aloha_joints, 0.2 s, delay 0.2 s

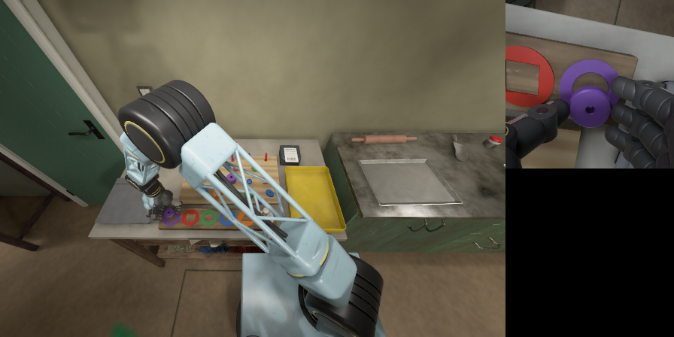R joints -57 49 2 96 -2 35 -37, 421 606 88, 0 1 -100, -12 99 1, 43, tips 0 -33 175, 30 30 177, 0 33 178, -30 30 178. Torso joints 629. Base. Camera 15 204 924, 62 0 -78, 0 -100 0
[-1.003, 0.847, 0.036, 1.683, -0.029, 0.604, -0.638, 0.28, 0.000, -0.033, 0.175, 0.030, 0.030, 0.177, 0.000, 0.033, 0.178, -0.030, 0.030, 0.178, 0.629, 0.000, 0.000, 0.000]

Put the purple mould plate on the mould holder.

[-1.008, 0.859, 0.038, 1.682, -0.028, 0.594, -0.632, 0.18, 0.000, -0.030, 0.175, 0.030, 0.030, 0.178, 0.000, 0.029, 0.177, -0.030, 0.029, 0.178, 0.629, 0.000, 0.000, 0.000]
